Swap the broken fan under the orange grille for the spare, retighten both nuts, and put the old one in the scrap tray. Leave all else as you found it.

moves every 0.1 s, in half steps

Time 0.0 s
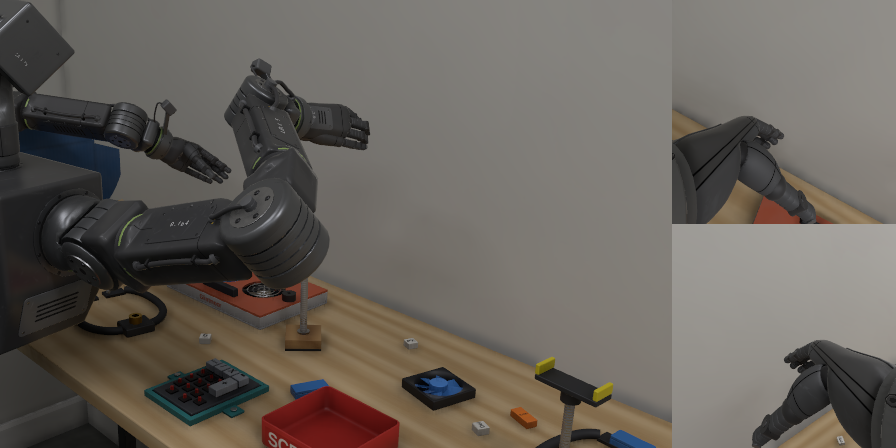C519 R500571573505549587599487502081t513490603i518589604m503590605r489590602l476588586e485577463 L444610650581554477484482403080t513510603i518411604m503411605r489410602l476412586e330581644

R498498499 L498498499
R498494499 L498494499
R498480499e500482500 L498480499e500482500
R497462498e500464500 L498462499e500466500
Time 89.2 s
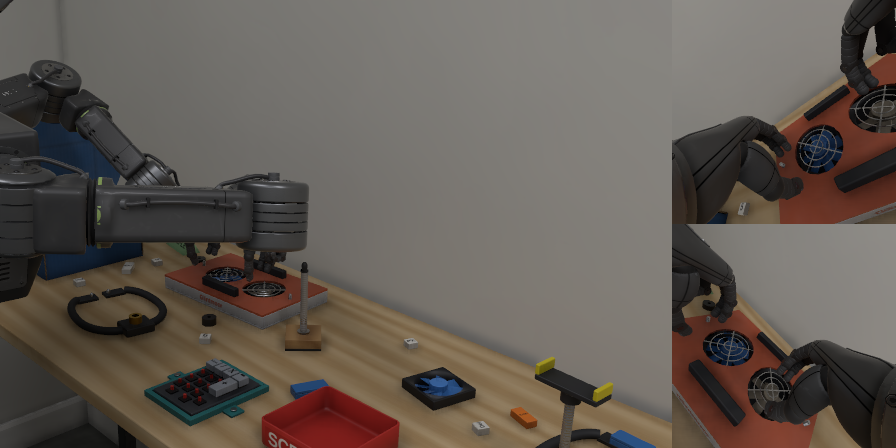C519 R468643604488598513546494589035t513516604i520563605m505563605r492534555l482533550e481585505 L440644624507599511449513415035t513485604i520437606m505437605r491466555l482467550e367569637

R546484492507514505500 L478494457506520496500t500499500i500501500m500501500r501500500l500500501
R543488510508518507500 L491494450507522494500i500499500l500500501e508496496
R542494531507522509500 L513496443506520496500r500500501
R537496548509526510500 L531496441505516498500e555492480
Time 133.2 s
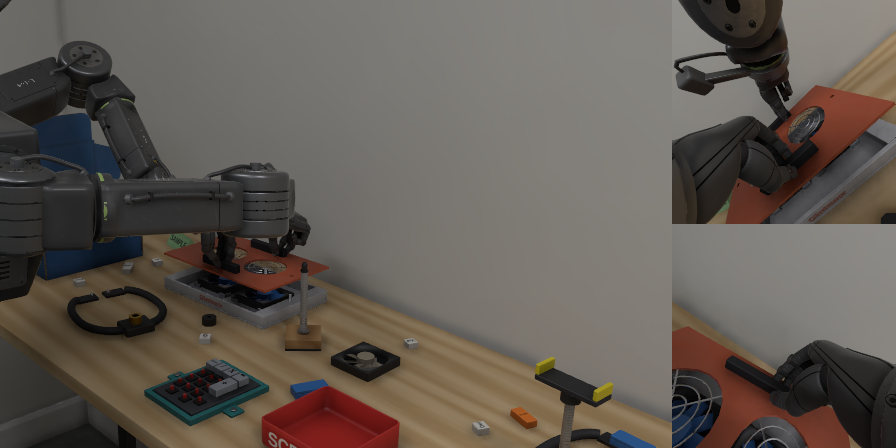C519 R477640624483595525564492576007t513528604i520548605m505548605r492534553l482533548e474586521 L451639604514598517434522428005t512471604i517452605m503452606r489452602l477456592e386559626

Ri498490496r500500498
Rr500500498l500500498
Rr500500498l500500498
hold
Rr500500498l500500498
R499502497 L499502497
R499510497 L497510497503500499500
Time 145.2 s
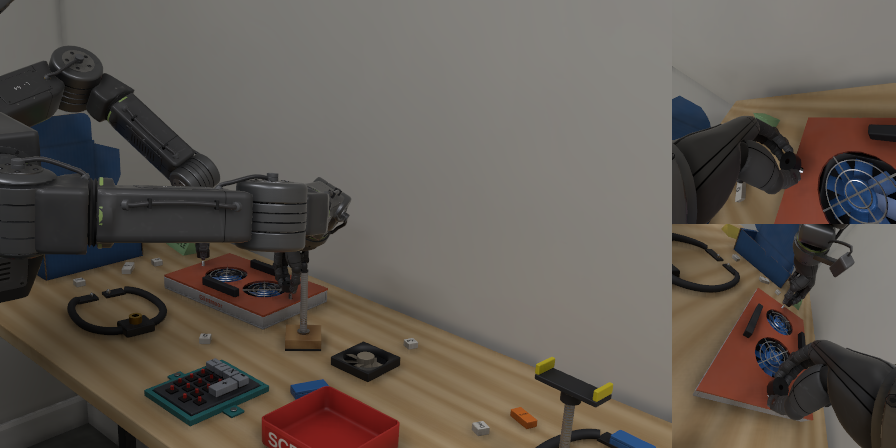C519 R482647597499600500449500586019t513523604i520554605m506554605r492535547l482535543e480586508 L437646636500600500519500402018t514475605i520444605m506445605r492465547l482465543e380562630

hold
hold
R498498499500500500500
hold
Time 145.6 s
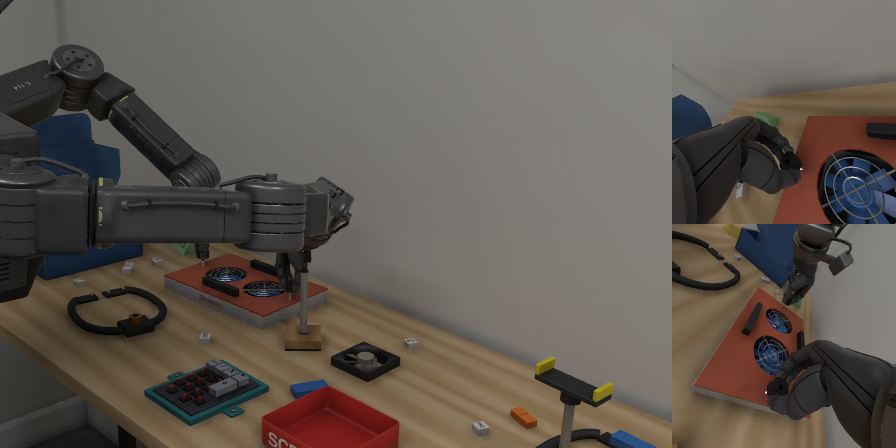C519 R484646597500600500448500585019t513523604i520554605m506554605r492535547l482535543e480586508 L437646635500600500520500402018t514475605i520444605m506445605r492465547l482465543e380562629

hold
R497504497 L501502498t500483494i498509497r499499500
R497506497 L501506498e511498493
R497508497 L501508498e514494490
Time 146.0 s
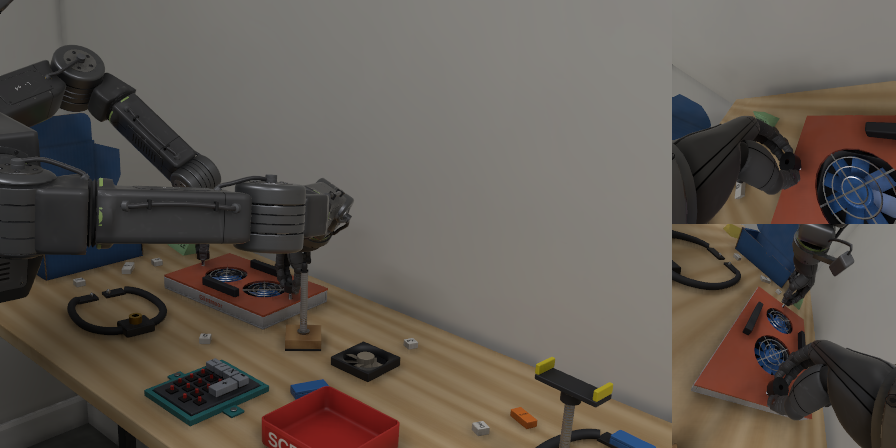C519 R483647597500600500448500585019t513523604i520554605m506554605r492535547l482535543e480587508 L437647635500600500520500402018t513475604i520444605m506445605r491464547l482465543e381562629

R497508497 L499508497e515490489
R497508497t500517495i499492498m499491496r499501499 L499506497
R499506497 L499506497
R500504500 L496504499
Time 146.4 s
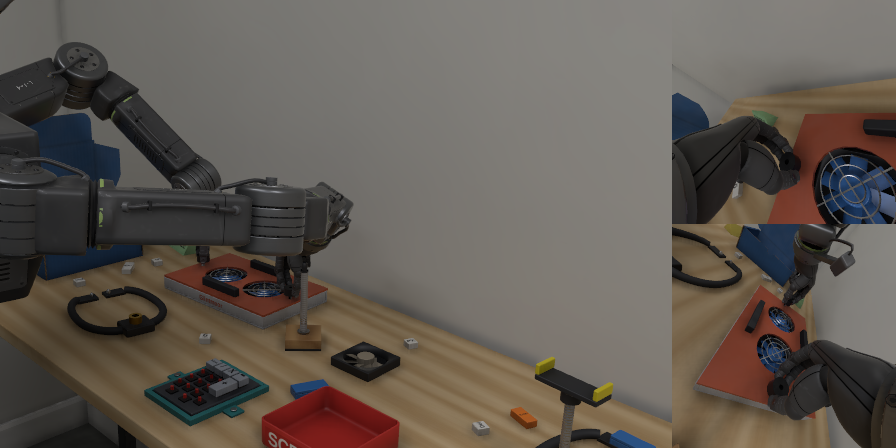C519 R483649597500600500448500585019t513523604i520554605m505554605r491536547l482535543e480587508 L437648635500600500520500402018t513475604i520444605m506445605r491464547l482465543e383560628

L497504497
hold
R497502501 L501502498
R496502499 L503500499
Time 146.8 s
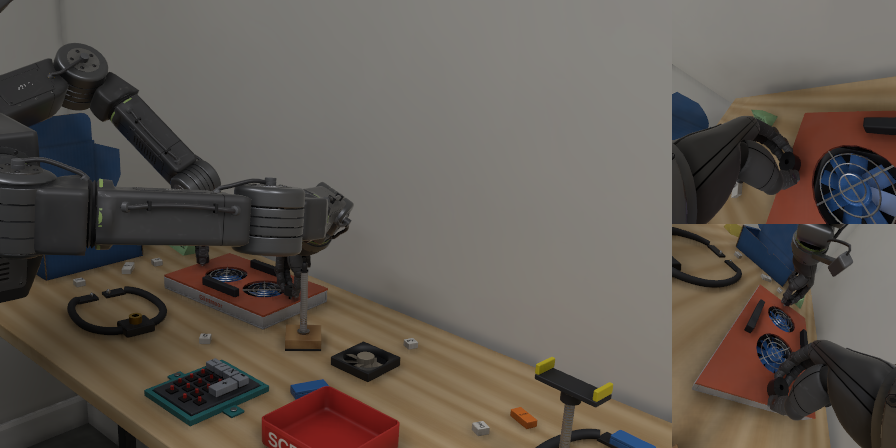C519 R483649597500600500448500585019t513523604i520554605m505553605r491536547l482535543e479588509 L437649635500600500520500402018t513475604i520444605m506445605r491464547l482465543e383561628

hold
R497500497 L502498501
R500498496 L499498502t503484495
L497498501
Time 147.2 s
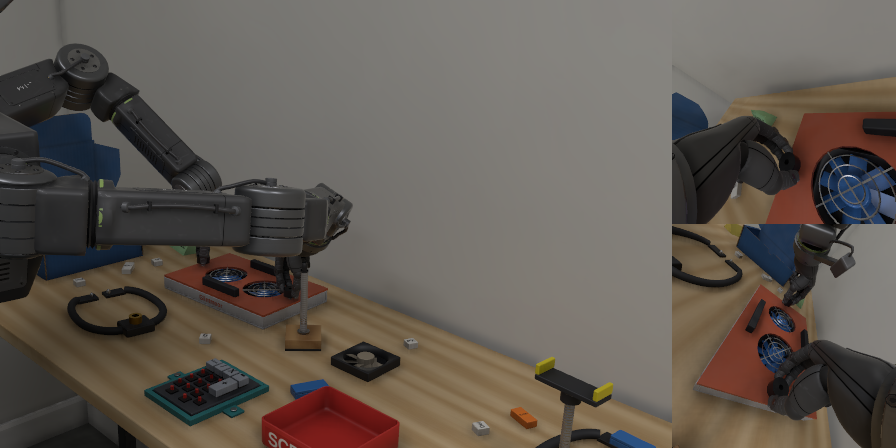C519 R483649597500600500448500585019t512523604i520554605m505554605r491536547l482535543e480588508 L438649635500600500520500402018t513475604i520444605m506445605r491464547l482465543e383561628

R501498496 L496498500
hold
R502500501 L496498499
L497498497
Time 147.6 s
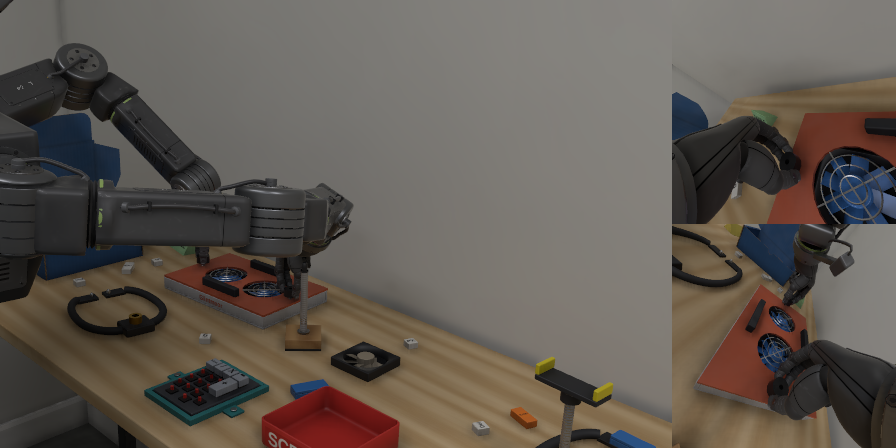C519 R483649597500600500448500585019t513523604i520554605m505554605r491536547l482535543e480588508 L437649635500600500520500402018t514476604i520444605m506445605r491464547l482465543e383561628

L498500495
R498500499 L501502496
R496502499 L501504498
hold
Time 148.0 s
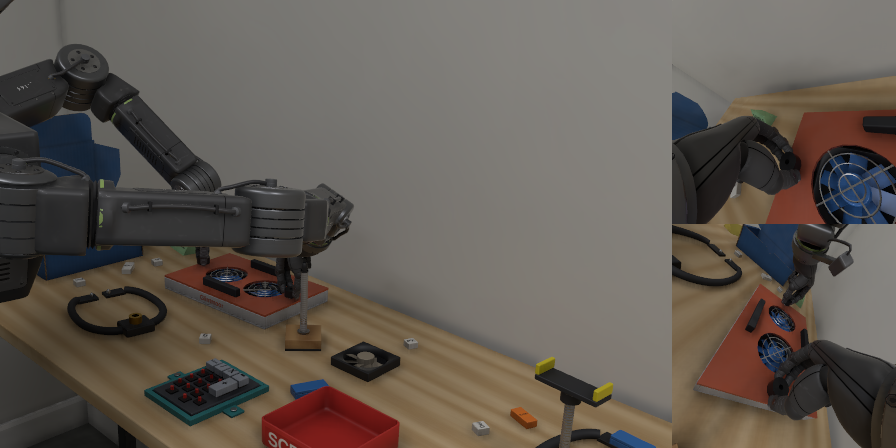C519 R484649597500600500448500585019t513523604i520554605m505554605r491536547l482535543e479588509 L437649635500600500520500402018t514476604i520444605m506445605r491464547l482465543e383561628

R497502497
hold
hold
Lt500483495
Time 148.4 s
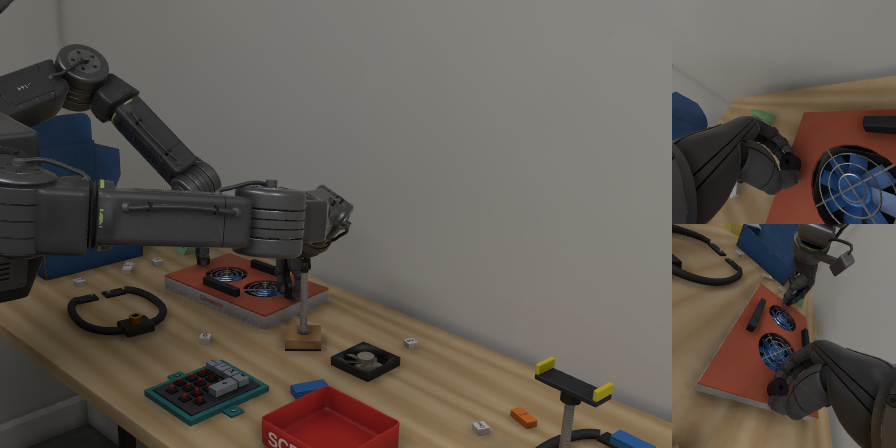C519 R483650597500600500448500585019t512523604i520554605m505554605r491536547l482535543e479588509 L437650635500600500520500402018t514476604i520444605m506445605r491464547l482465543e383561628

hold
R498498499500504500500 L498498499501506498500
R498496499500512500500t501516495m500492497 L498500499501512498500
R498496499500526500500 L498500499501526498500t501484495i499507498m499508497
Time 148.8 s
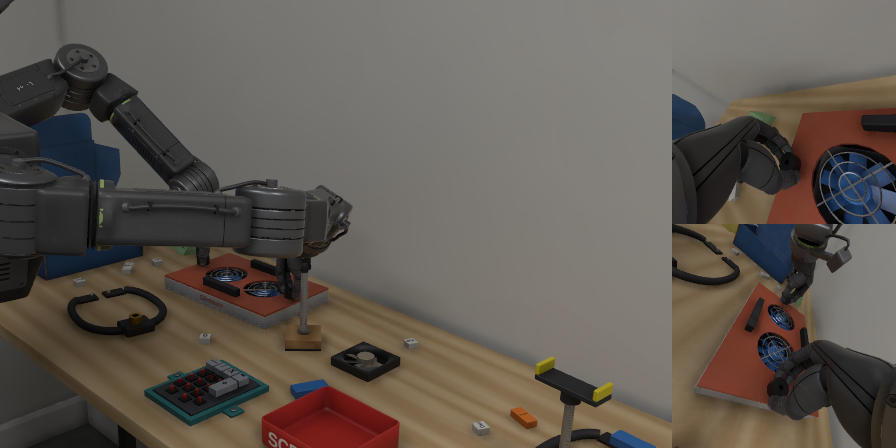C519 R483650597500600500450500586019t512523604i520554605m505554605r491536547l482535543e480588508 L437650635500600500518500402018t513476605i520444605m506445605r491464547l482465543e382561628

R499498497500542500500 L498500499500540500500
R499498497498562499500i499493498e509448486 L498498499500562500500t501485495
R496498499501580498500t501515496 L498498499500578500500e442504530
R496498499501588498500e488384526 L498498499500588500500m500507497e420528543
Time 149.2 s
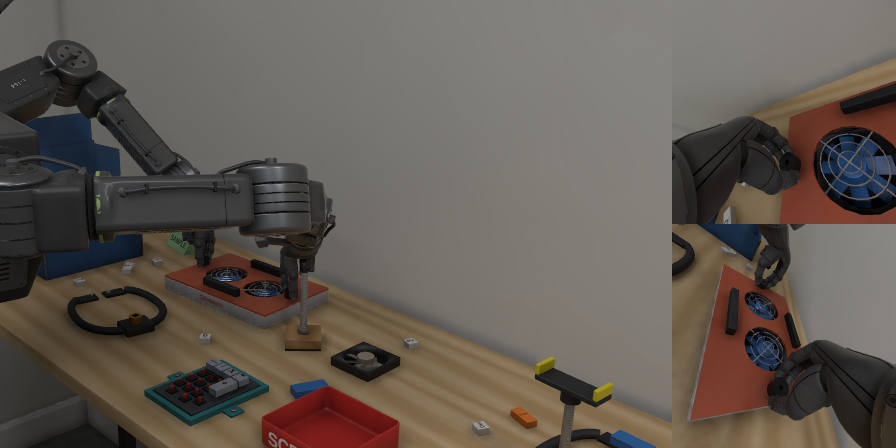C519 R483650597501600499479501598019t512523604i520554605m505554605r491536547l482535543e481580506 L437650635500600500487500401018t513476604i520444605m505445605r491464547l482465543e377560631

R496498499502588501500e476390540 L498498499500586500500e410548545
R495498496501582503500e478432535 L498496499501582498500e408552540
R497498497499582502500e493490514 L498496499501580498500e412552531
R497498497500596500500 L500496500501592498500e407548525
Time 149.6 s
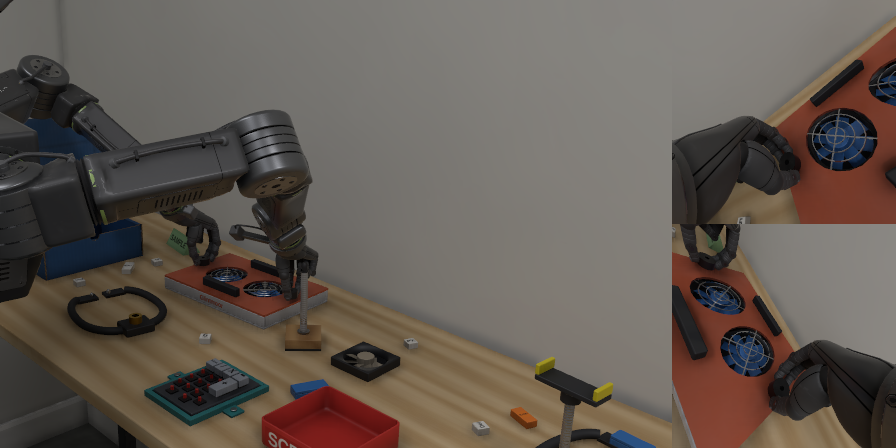C519 R483650597500600499528501596019t510523604i520554605m505554605r491536547l482535543e478566510 L437650635500600500441500419018t513476604i520444605m505445605r491464547l482465543e361568638

R501498498500614500500t504515496 L500498500500608500500e412542518
R500496500503620499500 L498498499500614500500e427530511
R499498502503616499500e475532555 L498498499501612498500
R498498499501610498500 L498498499501604498500e485494501
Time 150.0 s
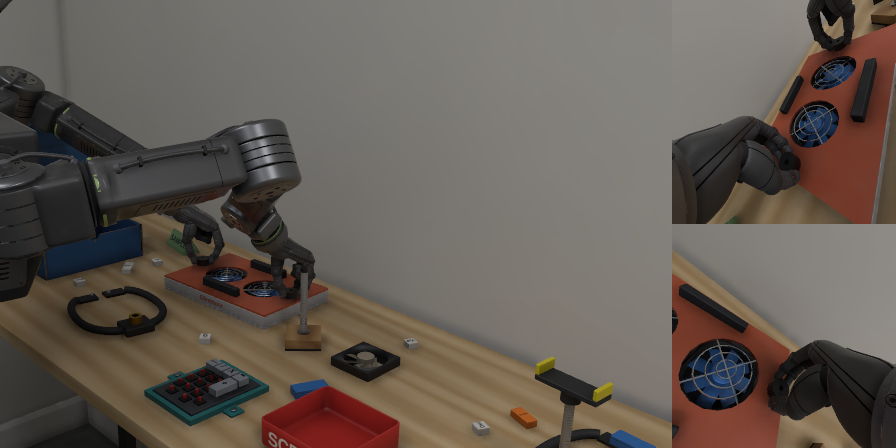C519 R483650597500600500585500553019t511523604i520554605m505554605r491536547l482535543e476570516 L437650635499600500402499478018t513476604i520444605m505445605r491464547l482465543e348573640

R498498499500602500500 L502496501501596498500e496506500
R497498497500596500500e457520569 L504496500501590498500e499542504
R496498499498584499500e451506567 L503496499501580498500
R495498496498558499500 L501496496499556497500
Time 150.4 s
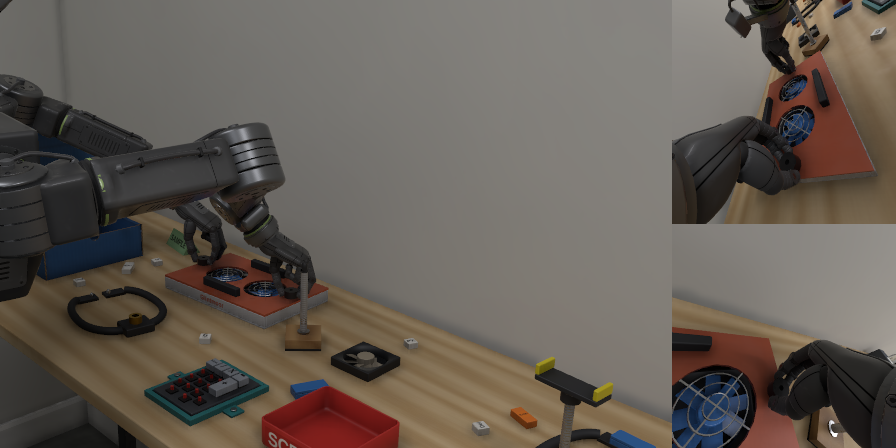C519 R483650597501600500600499502019t511523604i520554605m505554605r491536547l482535543e470573527 L438650636499600501404499528018t513476604i520444605m505445605r491464547l482465543e347577641

hold
R497498497499510502500
R497498497t504515496
hold
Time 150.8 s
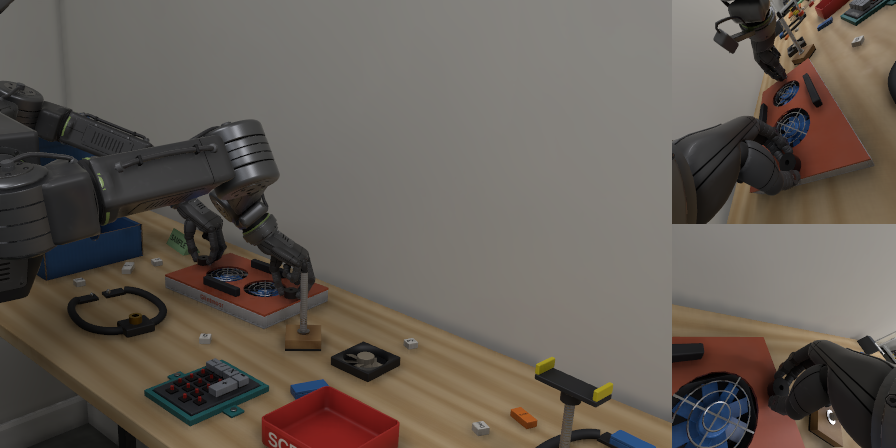C519 R483650597501600500600499495019t512523604i520554605m505554605r491536547l482535543e468573530 L438650636500600500406500535018t513476604i520445605m505446605r491464547l482465543e347580641

Rt503510498i499495499m500495498 Lt499490497i499504499m500504499
R496498499499498502500t500502500i500499500m500499500 Lt500498500i500501500m500501500
R498498499499490502500t500499500i500501500m500501500 L498496493500490500500t500501500i500499500m500499500
R498498499499466502500t500498500i500501500m500501500e513492483 L498496493502466501500t500501500i500498500m500499500
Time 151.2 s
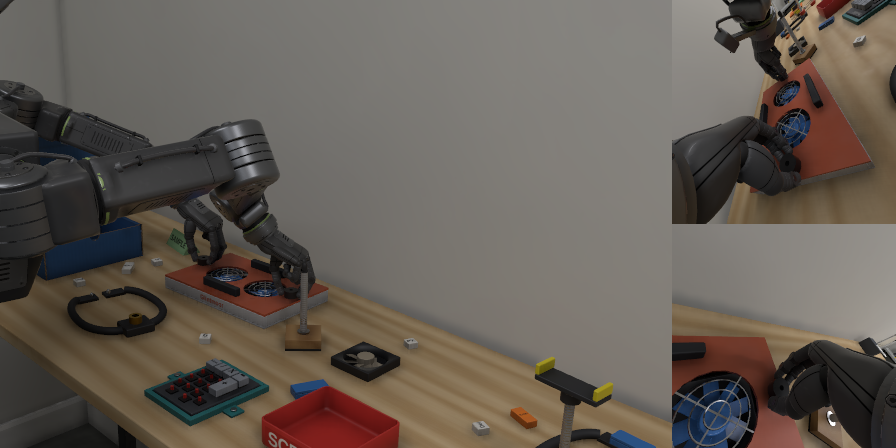C519 R483650598500600500600500498022t512522605i520555606m504556606r491536547l482535543e468573530 L438650636500600500405500532022t513478605i520444605m505444605r491464547l482465543e347579641

R499498497499442502500t500498500i500502500m500501500 L498498495502440501500t501501500i500497500m500498500e500472500
R497500497501420503500t500498500i500503500m500502500e540496445 L498498493500420500500t501502500i500497500m500497500e492492499
R498500495502408501500t500496500i500505500m500504500r500500501l500500501e551520425 L500498494498410499500t501503500m500497500e490522503
R500500496502396501500t501497500m501505499r501497503l500499503 L501498496498398499500i500501500m500497499
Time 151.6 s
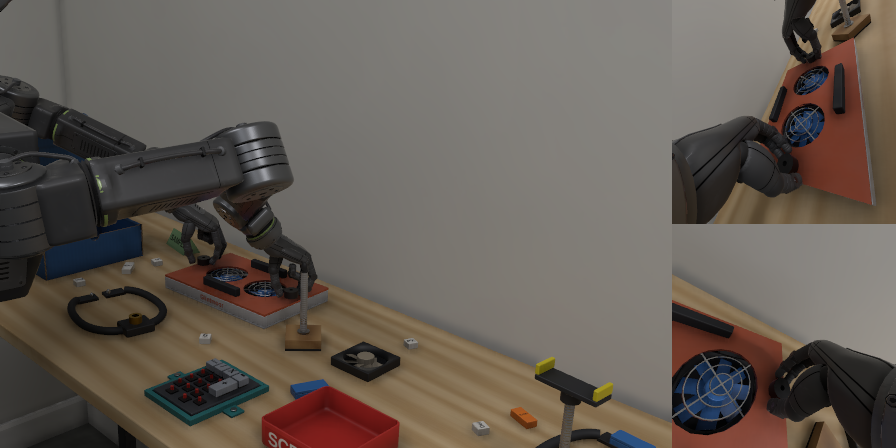C519 R483650598500600500590500543028t512519605i520559606m504559606r491536547l482535544e473572522 L437650635499600500401499488027t514481605i520441605m505440605r491464547l482465543e345577641

R501498496502384501500m501503500r500498505 L502498501501384498500i500501500
R501498496502378501500m501501500r500499503l501499504 L502496501503378497500m500500499
R500498496501378503500r500500502l501499503 L502496501503380497500m500501500e564518494
R500498496502386501500r500501503l501499503 L501496498503386499500e580498492
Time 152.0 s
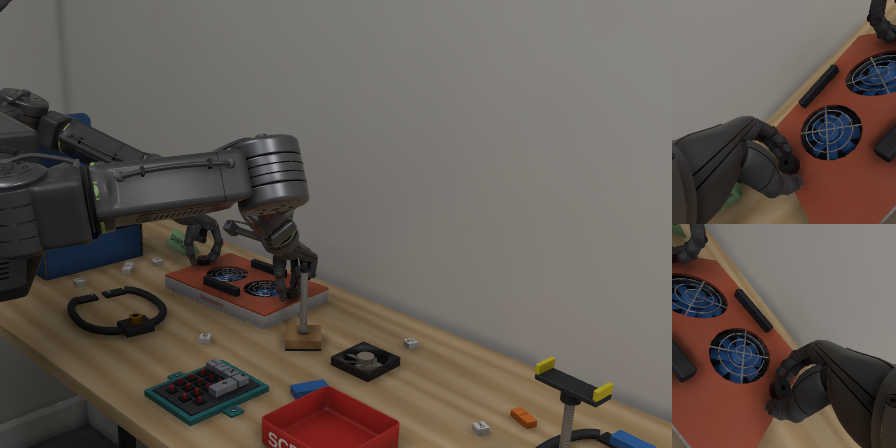C519 R483650597499600498541502591031t512518605i520561606m505561606r492534552l482533548e480573509 L438650635500600499431500427028t514481605i520442605m505440604r491464547l482465543e350583640

R503496499502396501500 L501498498500396500500t499501500i500499500r500500501l500501502e595474486
R502496501504402500500r500500503 L501498498502402501500m500499501r501503503l500502504
R502496501502400501500l500500501e503598486 L500500496499400502500r500502505e616422464
R501498498502388501500 L499500497501390503500i500499501r500501504e639396443
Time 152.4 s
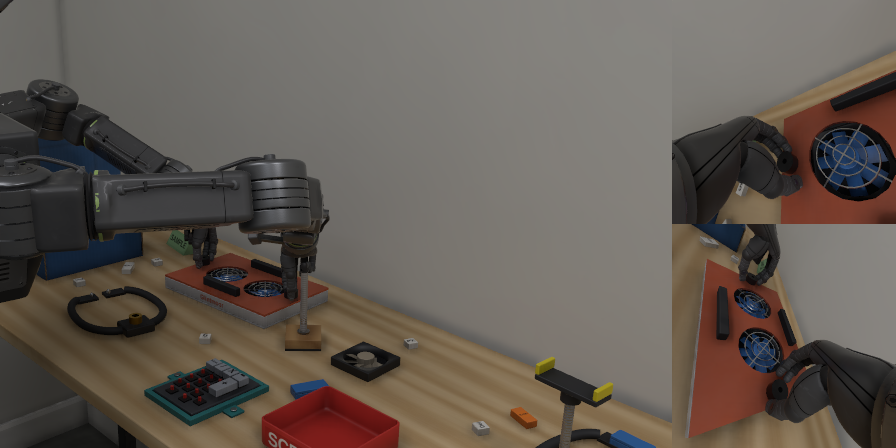C519 R483650598500600499491501600031t512517605i520561606m506561606r492534555l482533550e481579506 L438650635501600499476499403029t513482605i520441605m505439605r492466550l481467546e365578638

R500500496503398503500 L497494501501400503500r500500503l501500501e626396438
R498500495505432504500 L497492503504434501500l501500501
Lr500500502l501500501
L496496500l500500501
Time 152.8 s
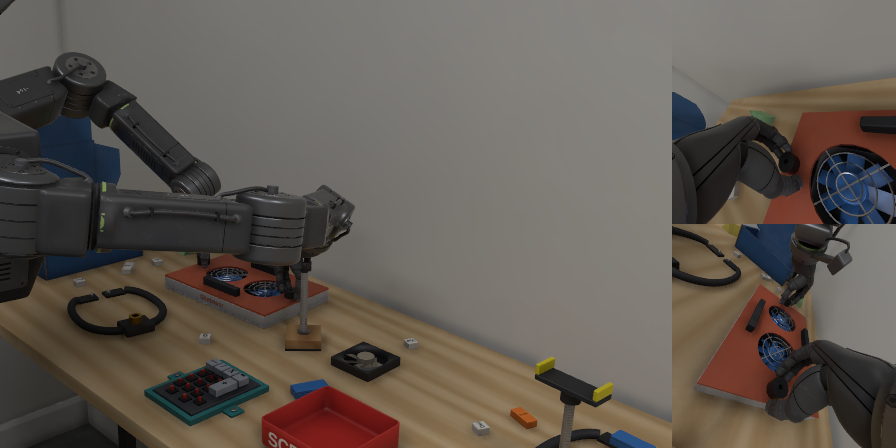C519 R483650597499600500448499585031t513517605i520561606m506561606r492534555l482533550e479590509 L438650635501600500520500402030t513482605i520440606m505439605r492466553l482467547e380565630

R496498500501498498500 Lr500500502l500500501
Li500499500l500500501
Ll500500501
R499498497 Lr500500501l500500501
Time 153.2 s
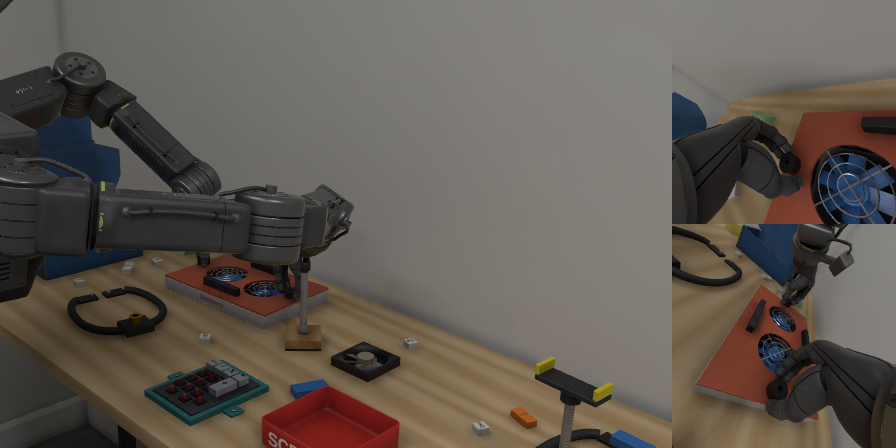C519 R483650598499600500447499585031t513517605i520561606m506561606r492534555l482533550e479590509 L438650635501600500520500402030t513482605i520439606m505439605r492466555l482467549e381565630

Rt500506500i500493500m500494500 Lt500494500i500507500m501505500l500500502
R500498496500502500500 L498498499499502502500e507490494
R500498496498504499500t500506500i500493500m500494500 L498500499i500507500m500505500e507484492
R500498496498506499500t500500499i500493500m500494500 L498500499500504500500t500495500i500501499m500501500e510484491
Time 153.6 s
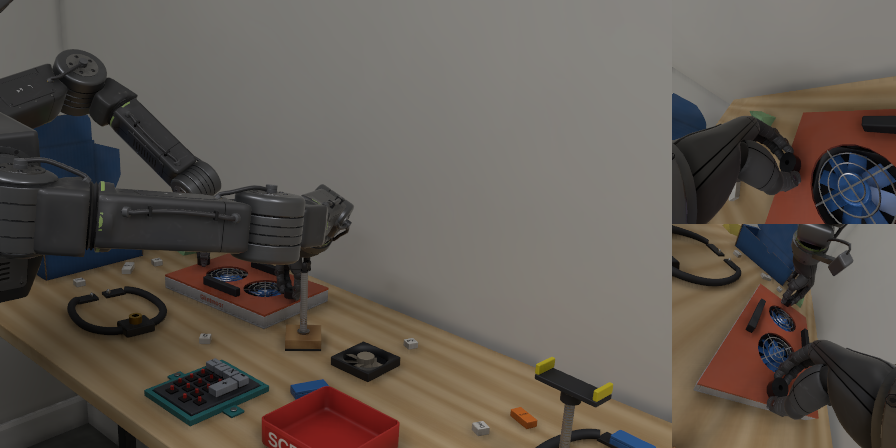C519 R483650597499600500448500585022t513521605i520555606m506556606r492534555l482533550e479590509 L438650635500600500519500402021t513477605i520443606m506443606r492466555l482467550e382564629

R499498497501506498500i500498499m500496499 L499498497500506500500t500500499i500503499m500501500e507490494
R499498497501508498500t501507498i499495498 L499498497500508500500t500494498i499507498m500503498l501500499e503494497
R499498497500518500500t501515497i498494497m499495497r500500498l500500498 L499498497500518500500t501488497i499510498m500507498r500500498l501500498e496492500
R500498496500536500500t502519495i498492497m499493496l501500498 L499498497500536500500t501484495i498511497m500508497
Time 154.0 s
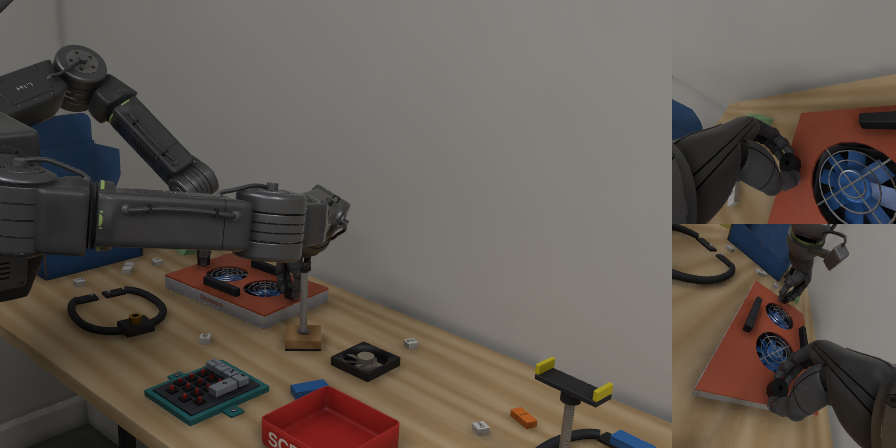C519 R483650597500600500453500588020t512522604i520553605m505554606r492534555l482533550e480589508 L438650635500600500514500401019t513477604i520445606m505444605r492466555l482467549e382562629

R499498497500558500500r500500498 L499498497500558500500r500500497l501500498e463500520
R499498497501578498500t502516495i499491497m500493497r500500498l501501498 L499498497500576500500l501500498
R498498499500590500500r500500498 L499498497500588500500r500500498e421524541
R497498497500596500500r500500498l500500498e500438506 L497498497500594500500t500490497i499508498m499505498r500500498l500500498e404544545
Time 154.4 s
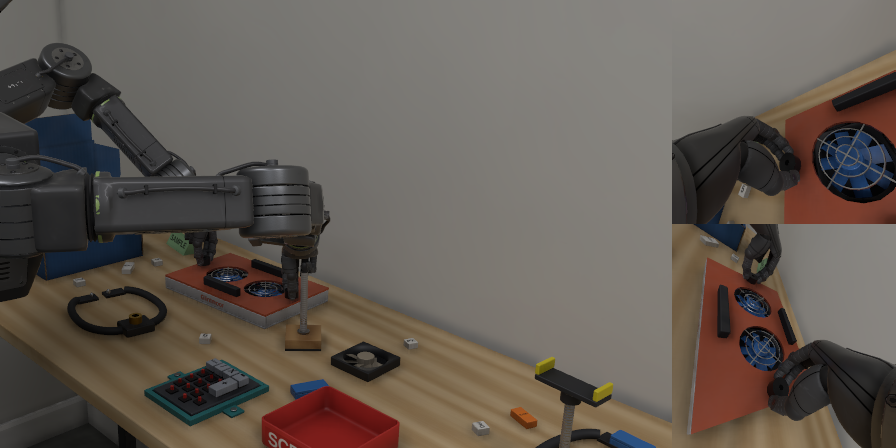C519 R484650597501600499498501600019t512523604i521553605m505554605r492534552l483533547e482581505 L438650635499600500468500405018t513476604i520445606m506444605r492466552l483467547e373562633

R497498497501598503500e496472511 L499498497498598499500r500500498l500500498e389560546
R496498499502604501500i498491498r500500498l500500498 L498498499499600497500t501487497i499510498m500506498r500500498e390564536
R498498499503614499500 L498498499501610498500t501485496i499510497m500507498r500500498l500500498e397552525
R498498499501622498500 L496498499501616498500r500500498e415536515
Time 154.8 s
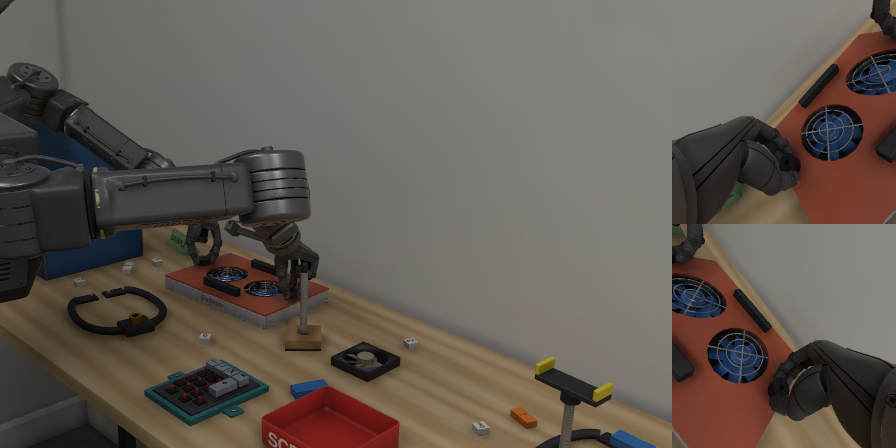C519 R483650597499600499548501588019t511524604i521554606m505555605r492534550l482533545e481577507 L438650635499600500425499434018t512476604i520445606m505444605r492467550l482467545e355571640

R498496499501620498500t504515496r500501498l500501498 L496498499501614498500t502485495r500499498l500499499
R499498497501612498500 L497498497498608499500l500499499
R499498497501602498500e459498576 L500498500499598497500e498492499
R497498497500596500500e449478584 L502498501501590498500e495526502
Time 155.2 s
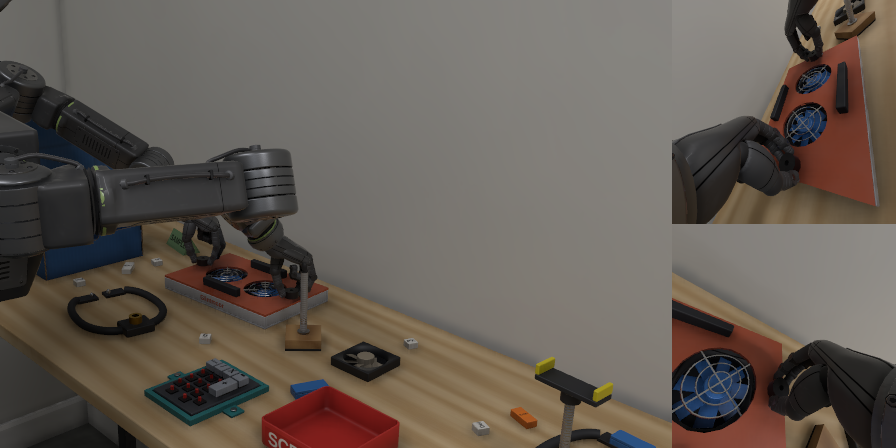C519 R484650597500600500592500539019t512523604i520553606m505555605r492535548l482534543e476579517 L437650635498600500400498493018t512476604i521445606m505444605r492466548l482466544e349571640

R497498497498592499500i498491497r499501499l500501499e441464589 L502498501501586498500e492566505
R496498499498572499500e448474570 L500496500501568498500r499499499l500499499
R496498499498544499500 L499496497499542497500
R497498497
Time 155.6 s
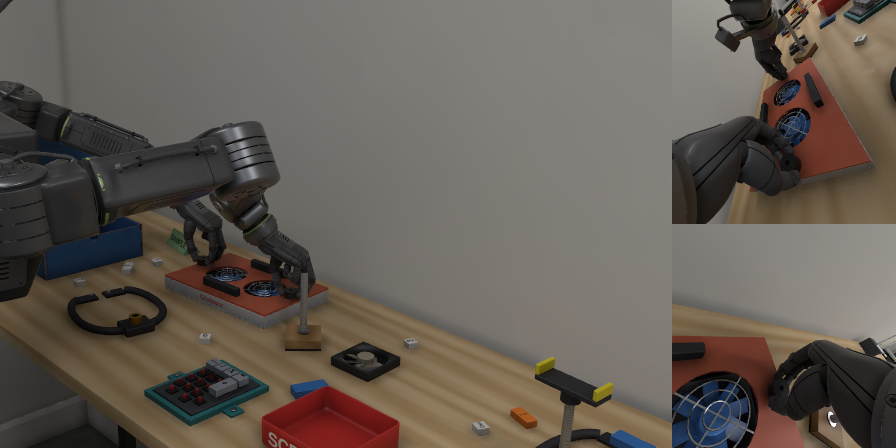C519 R483650598501600500600499496019t512523604i520553606m505555605r491536547l482535542e468574529 L437650636500600500406500534018t513476604i521446606m505445605r491465547l482465543e347580641

L500498496500506500500
R498498495499502502500
hold
Rt503515496 L500496496m500505498r500499500
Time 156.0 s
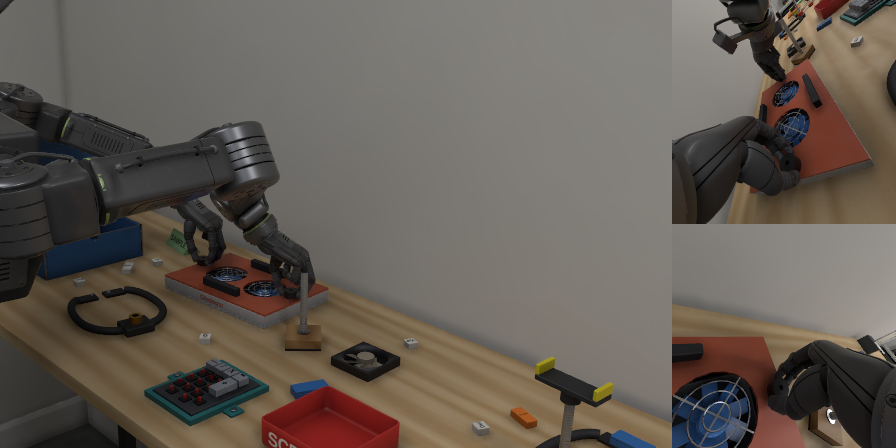C519 R483650597500600500600500494019t512523604i520554606m505555605r491536547l482535542e468574530 L437650636500600500406500535018t513476604i521446605m505445605r491465547l482465543e347580641

R499498497t501507499i499495499m500496499 Lt500493498i499504499m500502499
R499498497500498500500t499500500i500499500m500501500 L500496496500498500500t500501500i500499500m500499500r500501500
R498498499500480500500t500499500i500501500 L498498495500480500500r500501500
R499498497500456500500t500498500i500502500m500502500 L498498495500454500500t500501500i500498500m500498500
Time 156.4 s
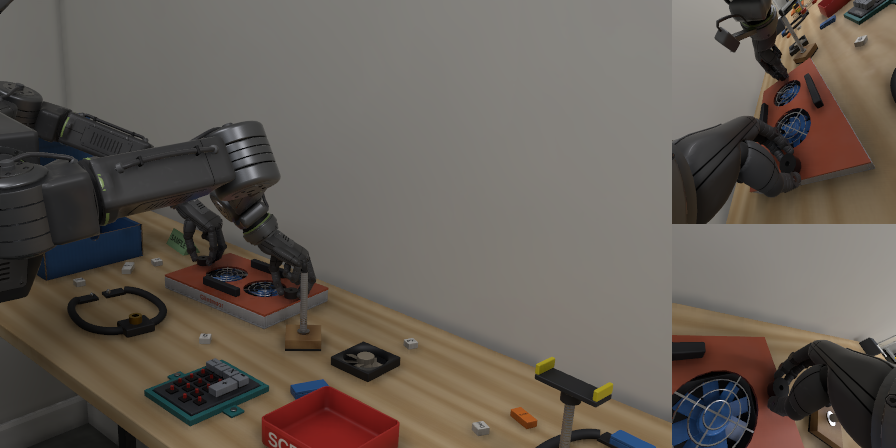C519 R483650598500600500600500500022t512521605i520555606m505556605r491536547l482535542e468573529 L437650636500600500405500530022t513478604i521444606m505444605r491465547l482465543e347580641

R499498497500430500500t500498500i500502500m500502500 L498500495500430500500t500501500i500498500m500498500e491478501
R500498496502412501500t500497500i500503500m500503500e543494437 L498498495500414500500t500503500i500497500m500497500
R499500497502398501500t500496500i500505500m500504500r500498502l500499501 L500498494500402500500t500504500i500497500m500497500
R499500497501386503500t501497500m500503500r500498505l500498504 L501498496500388500500t500502500m500497500
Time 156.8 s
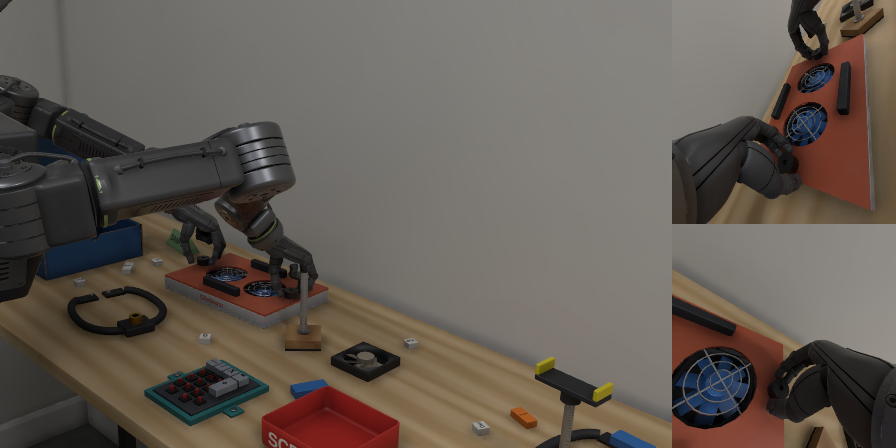C519 R483650598500600500591500542028t512519605i520559606m505559605r491535547l482535543e474572520 L437650635499600500401499488027t513481604i521441606m505440606r491465547l482465543e345577641

R499498497500378500500t501499500i500502499r500498505l500499503 L503496499501380498500
R500498496500380500500l501499505e525490443 L504496501503380497500i500499500
R500498496502384501500 L502496501503384497500i500498500m500501500r500500502l500501502
R501498498501394503500r500500502l501499503 L501498498503394499500t500501500r500501503e583502489
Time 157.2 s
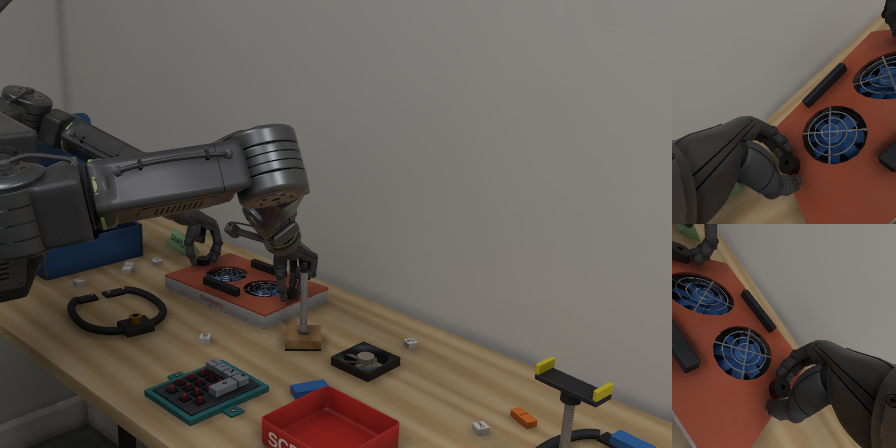C519 R483650597500600498535502594031t513518605i520560605m505561605r491533552l482533548e479570510 L437650635500600499437500423030t513481604i521439606m505439605r491465548l482466543e352582640

R502496501504402501500e515548471 L499498497500402500500i499499500r500499504l501501505e593476486
R501494503504406501500l500500502e515594467 L499500497499406502500i499500500r500501505l501501503e605448475
R503496497504400501500r500500501 L500500496499402502500e622422460
R502498494502390501500r500500501 L501498498501392503500r500501504l500500501e633404441
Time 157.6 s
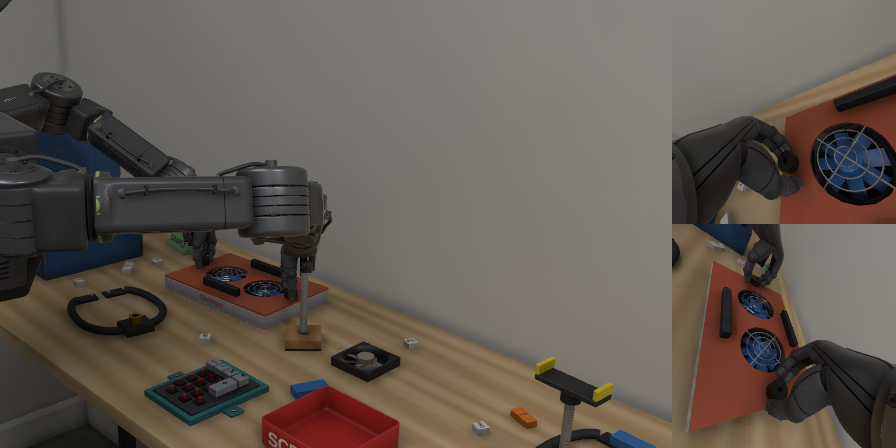C519 R483650598500600498486502599031t513518605i520560605m505561605r491533554l482533550e481581506 L437650635501600499480499402030t513482604i520439606m505440605r492466553l482467547e367575637

R500500496504408501500 L499494502504410501500r500500502l500500501e609420443
R494500498504442501500r500501501 L499492504504444501500l500500501
Ll500500501
Ll500500501
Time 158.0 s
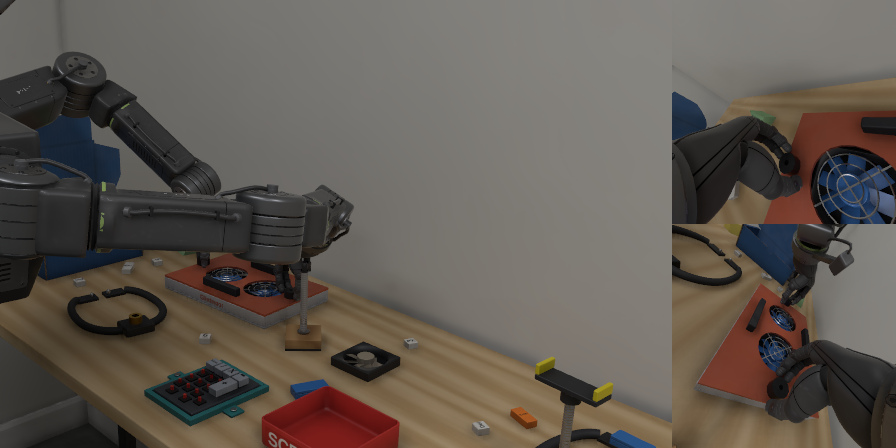C519 R483650597500600500448500585031t513518605i520560605m505561605r491534555l482533550e479590509 L438650635501600501520500402030t513482604i520439606m505439606r492466555l482467548e381565630

Ll500500501
Ll500500501
R501498498
Ll501500501
L497500497
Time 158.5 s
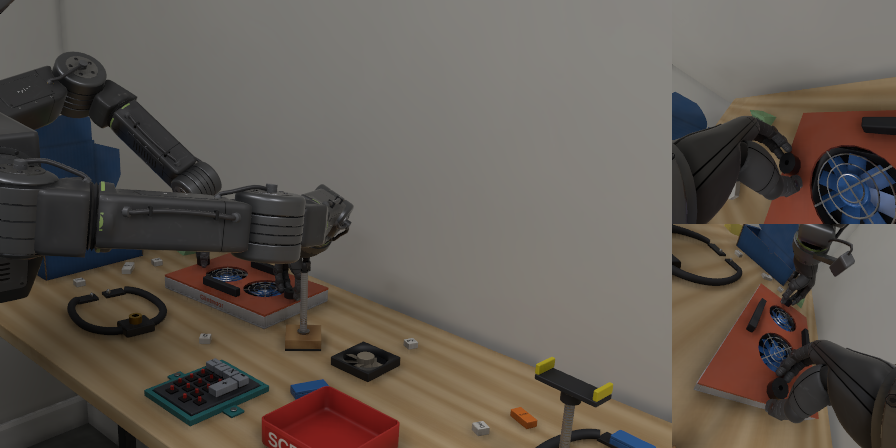C519 R483650597500600500448500585031t513518605i520560605m505561605r491534555l482533550e479590509 L438650635500600500520500402030t513482604i520439606m505439606r492466555l482467549e381565630

hold
hold
L498500499
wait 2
R499498497500502500500t500504500i500497500m500496500 Lt500497500i500505500m500504500e506496496
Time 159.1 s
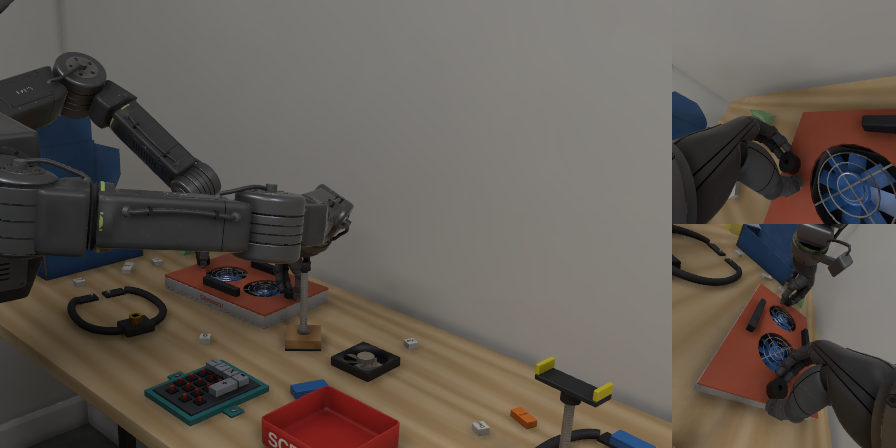C519 R483650597500600500448500585031t513518605i520560605m505561605r491534555l482533550e479590509 L438650635500600500520500402030t513482604i520439606m505439606r492466555l482467550e381565630

R499498497500504500500t500505500i500496500m500495500 L500498500500502500500t500496500i500506500m500506500
Rt500505500i500496500m500495500 L500498500500504500500t500496501i500506500e509488493
R499500497500504500500t500505500i500496500m500494500 L498498499500506500500t500496500i500502499m500501499e507484492
R498500499500506500500t499500500i500496500m500495500 L499498497500508500500t500496500
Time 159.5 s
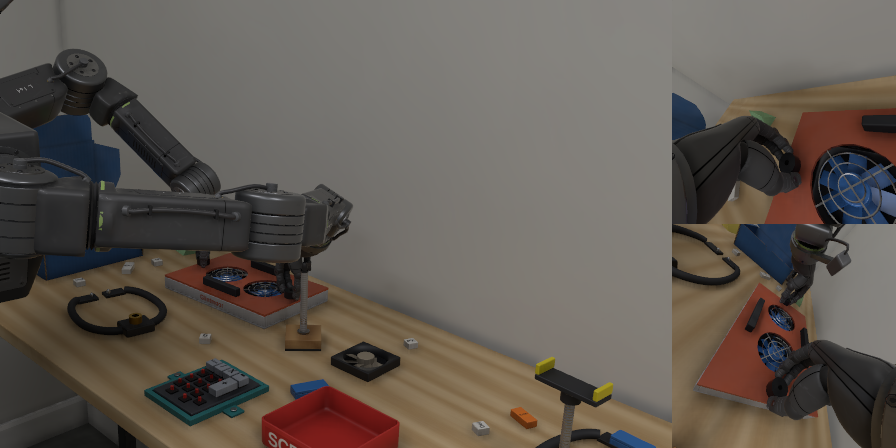C519 R483650597500600500449500586022t513522605i520556605m505556606r491534555l482533550e479589508 L438650635500600500518500402022t513478605i520443606m505444606r492466555l482467550e382563629

R498500499500512500500i500496500m500499499 L499498497500512500500t500495500
R499498497500528500500t500505499i499499500m500498499 L499498497500528500500t500497499i500503500m500503500
R499498497500548500500t501513497i499498499m500496498r500500498l500500498 L498498499500546500500t500492498i499507499m500506499r500500499l500500499
R499498497500570500500t502517495i499496498m500493497l501500498 L498498499500568500500t501486495i499510498m500509497r500500497l500500498
